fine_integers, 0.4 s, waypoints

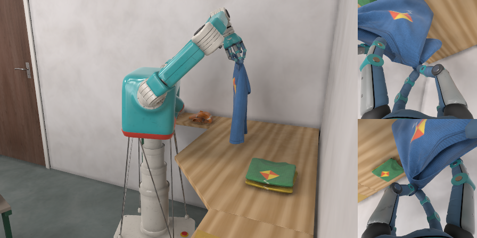R 430 -88 447, 46 -7 -88, 88 -6 47, 0, tips 0 -9 122, 76 0 121, 0 3 119, -75 0 122. L 431 83 463, 46 -9 -88, -80 38 -46, 0, tips 0 8 121, 75 0 122, 0 -4 119, -83 0 119. Base. Camera 238 -1478 564, -6 96 -28, 100 7 0
43008,-8848,44672,20014,18554,4208,0,0,-916,12159,7581,0,12148,0,330,11873,-7512,0,12168,43052,8291,46258,-15061,23056,-4827,0,0,763,12142,7517,0,12179,0,-367,11903,-8302,0,11882,0,0,0

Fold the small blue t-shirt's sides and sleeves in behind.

43151,-8783,44543,20036,18554,4163,0,0,1384,10368,7502,0,12163,0,-2326,9486,-7589,0,12151,43180,8380,46304,-15052,23073,-4854,0,0,-1417,10458,7508,0,12186,0,2287,9524,-8462,0,11737,229,80,44
